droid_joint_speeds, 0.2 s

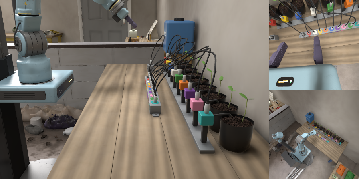R joints 40 5 41 129 -55 5 -129, 526 -9 300, 71 -1 -71, -1 -100 0, 72. Torso joints 493. Base. Camera 529 -1087 359, 0 95 -31, 100 0 -1

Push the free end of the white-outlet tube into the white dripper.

done
